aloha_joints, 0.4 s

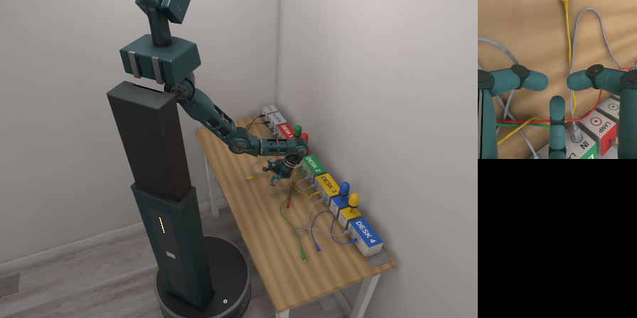R joints 57 30 54 -6 -113 -77, 335 -270 75, 31 50 -81, 92 5 39, 24, tips 0 -20 137, 18 10 137, -17 10 137. Torso joints 759. Base. Camera -813 -741 1287, 64 37 -67, 47 -88 -4
[0.997, 0.519, 0.936, -0.113, -1.965, -1.340, 0.16, 0.000, -0.020, 0.137, 0.018, 0.010, 0.137, -0.017, 0.010, 0.137, 0.759, 0.000, 0.000, 0.000]

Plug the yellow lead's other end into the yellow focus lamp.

[0.754, 0.508, 0.951, -0.311, -1.931, -1.619, 0.16, 0.000, -0.020, 0.137, 0.017, 0.010, 0.137, -0.018, 0.010, 0.137, 0.759, 0.000, 0.000, -0.001]
